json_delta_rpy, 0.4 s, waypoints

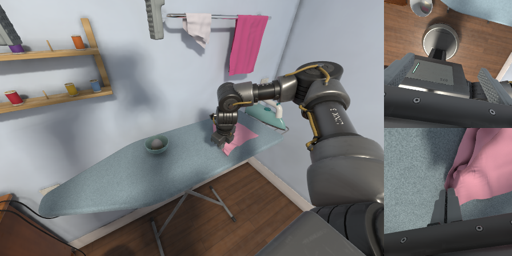R 511 -418 914, 18 -18 -97, 20 -96 21, 1. L 314 -41 1390, 0 0 -100, 0 -100 0, 110. Camera 127 -43 1391, 71 -39 -58, -48 -88 0

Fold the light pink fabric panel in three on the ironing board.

{"right": {"position": {"x": -6.9, "y": 25.7, "z": -10.1}, "rotation": {"roll": -2.1, "pitch": -0.5, "yaw": 0.2}, "grip": 0.00}, "left": {"position": {"x": 0.2, "y": 0.5, "z": 0.0}, "rotation": {"roll": -0.1, "pitch": 0.0, "yaw": 0.0}}}
